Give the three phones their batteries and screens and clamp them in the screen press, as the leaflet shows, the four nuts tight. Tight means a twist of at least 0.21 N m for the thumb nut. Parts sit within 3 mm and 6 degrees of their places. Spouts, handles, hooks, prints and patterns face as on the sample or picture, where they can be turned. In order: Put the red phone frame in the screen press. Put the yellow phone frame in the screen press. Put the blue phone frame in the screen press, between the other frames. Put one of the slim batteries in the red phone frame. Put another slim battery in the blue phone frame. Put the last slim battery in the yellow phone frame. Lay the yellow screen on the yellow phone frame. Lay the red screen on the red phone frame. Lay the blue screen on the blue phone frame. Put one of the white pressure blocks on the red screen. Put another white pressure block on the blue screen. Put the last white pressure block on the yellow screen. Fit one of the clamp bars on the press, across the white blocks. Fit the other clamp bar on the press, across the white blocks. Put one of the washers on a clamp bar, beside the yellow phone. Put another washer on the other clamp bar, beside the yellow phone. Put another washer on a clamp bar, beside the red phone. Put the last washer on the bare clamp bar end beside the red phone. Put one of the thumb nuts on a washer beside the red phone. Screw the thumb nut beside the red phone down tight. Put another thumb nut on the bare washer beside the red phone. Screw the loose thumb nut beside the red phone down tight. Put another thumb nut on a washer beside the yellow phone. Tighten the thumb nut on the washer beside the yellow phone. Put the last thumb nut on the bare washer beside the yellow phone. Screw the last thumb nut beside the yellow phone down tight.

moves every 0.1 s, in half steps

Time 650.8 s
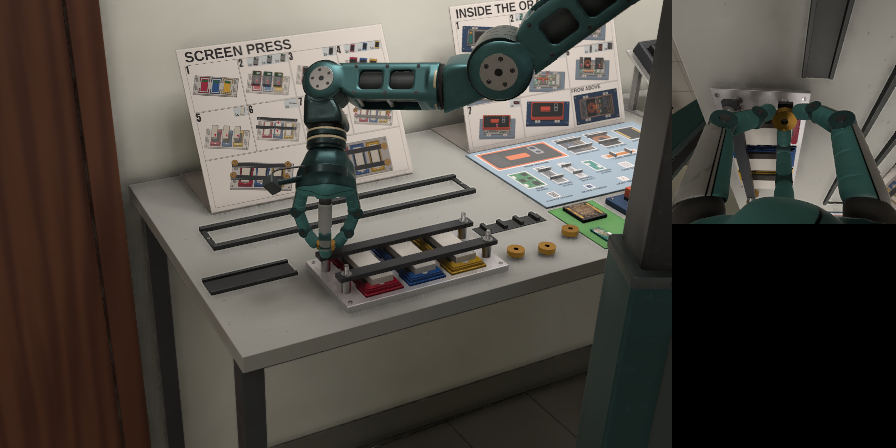C527 R497667557500600500512500599024t500480652i517510652m483510651e559594557

R502504500500610500500m512496495
R502504500500616500500t500509496m512496494
R502504500500616500500m512496495
R504504501500614502500m512496495
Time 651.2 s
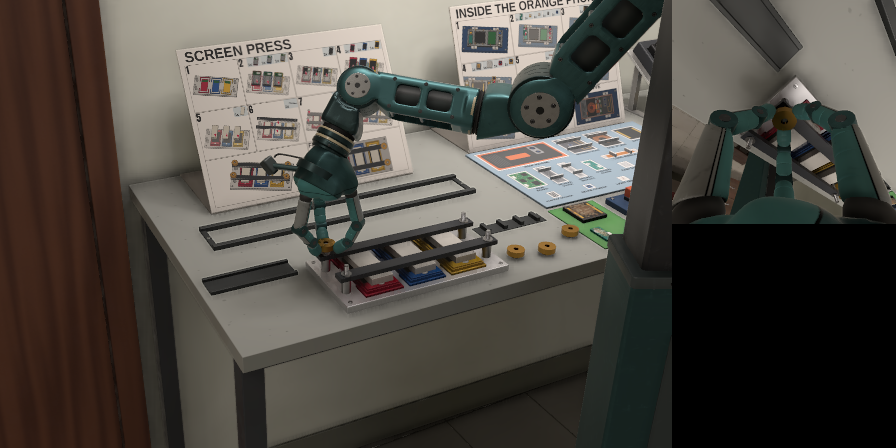C527 R497667557500600500581500559024t500480652i517510652m483510651e573606552

R504504501500612502500i487492493m512496495
R504502501500606502500t500510495m513495494
R502502500500572502500t500511495i486492492m513495494
R502502498500530500500i485491492m514495494
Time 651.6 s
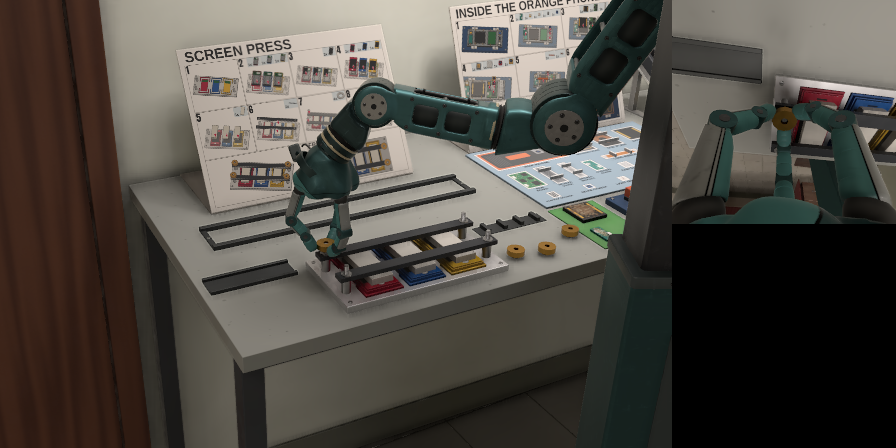C527 R496667557499600500600501502023t500480652i517510651m483510651e580610546

Rt500513495i484490491m516494493
R502502500500502500500t500513494i483490491m517493492
Rm516493492
Rt500511495i486491492m514494493
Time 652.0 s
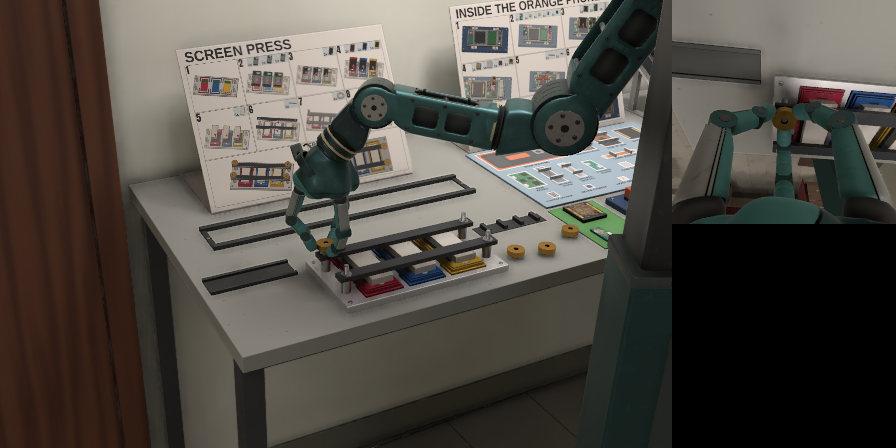C527 R496667557499600500600501501023t500480652i517510651m483510651e580610546

R502504500500498498500t500505498i494496497m506498497
R502504500501494496500t500499500i501500500m499500500
R502504500501480492500
R500502500502464488500t500498500i501501500m498501500
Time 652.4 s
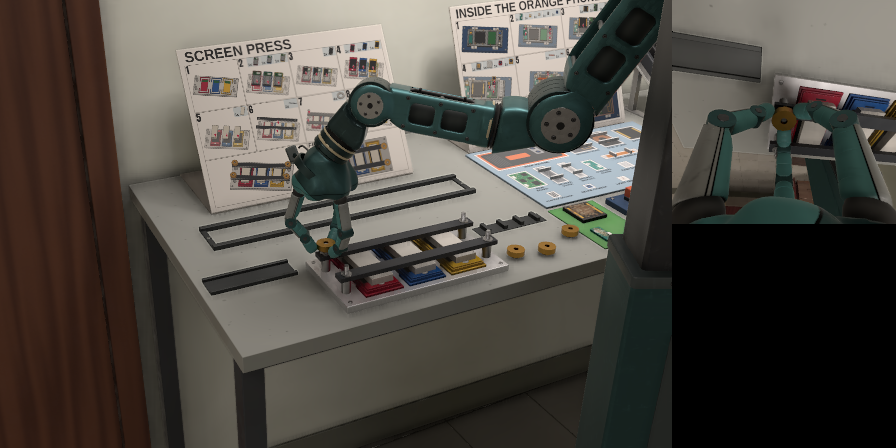C527 R497667557502600500600498507026t500478652i519511652m482510651e578609546

R498500500504440484500t500498500i502501500m498501500
R498498500504420484500t500496500i504502500m496502500
R498496498506406485500t500494500i505503501m495503501
R498494498510400487500m495503501
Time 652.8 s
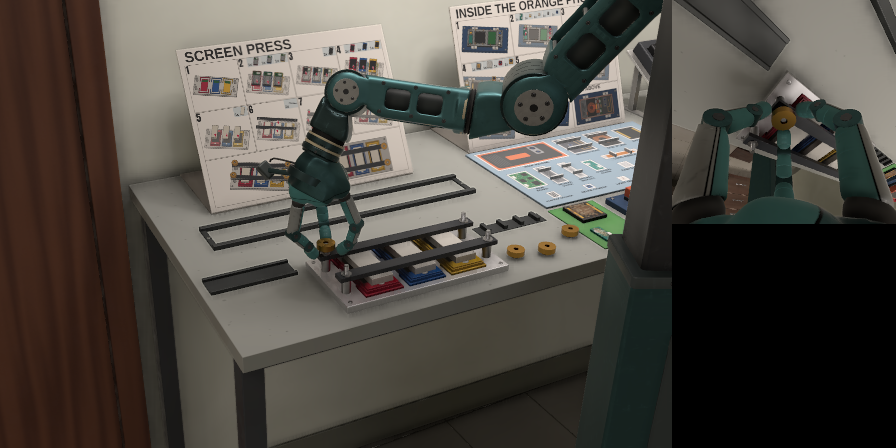C527 R497667557511599510576485564036t500473652i523513652m478513652e570604549

R499496496507396493500
R500498498502394498500
R502498500500392500500
R502498500500392500500
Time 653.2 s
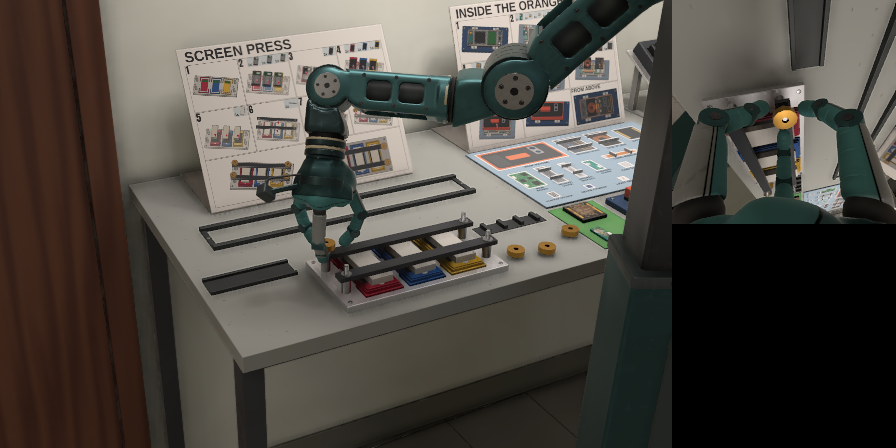C527 R497666557503598518519482597040t500471652i524514652m476514652e563598551

R502500500500392500500
R502500500500392500500
R502500500500394500500
R500500500500396498500
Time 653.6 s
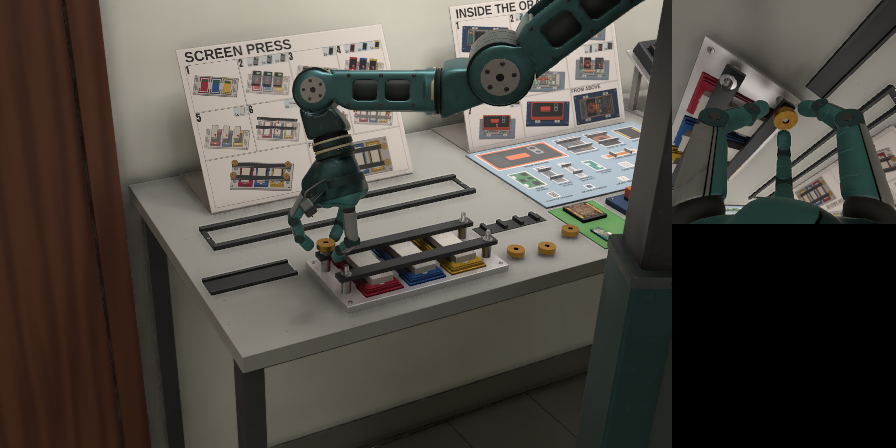C527 R497667557488598514438482576040t500471652i524514652m476514652e557594551

R500498502500398498500
R500498502500400500500
R502500502500400500500
R500500502500400500500
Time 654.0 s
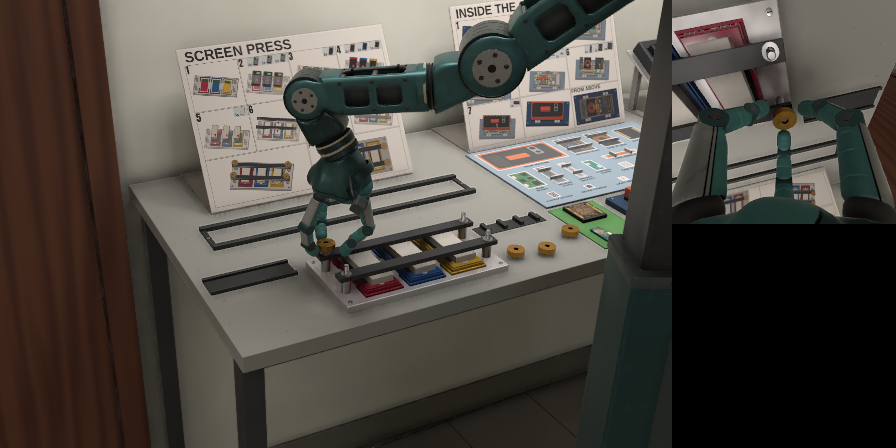C527 R497666558482598503403482515040t500471652i524514652m476514652e554590549

R500500500500400500500
R500500500500400500500
R499500508502400500500t500501500
R494500517504398503500
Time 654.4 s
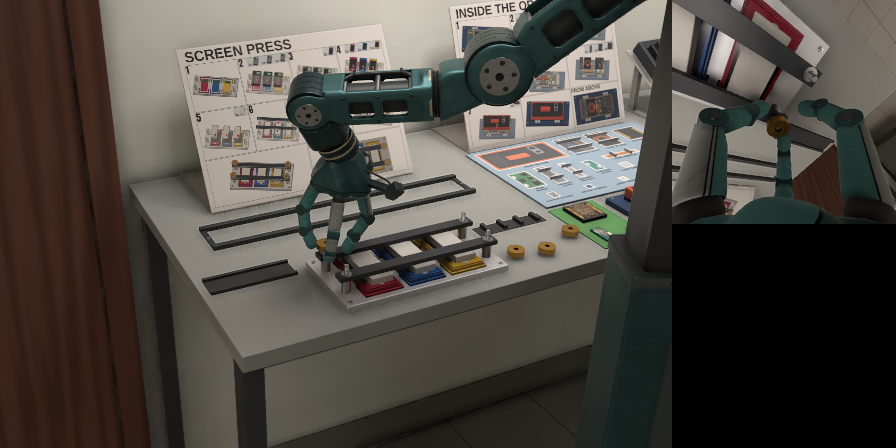C527 R499667554487598488417483447043t500471652i524514652m472516653e555592546

R486498524503394505500
R480498529505392507500m505497499
R492506511500390502500m502499500
R496502499500388502500
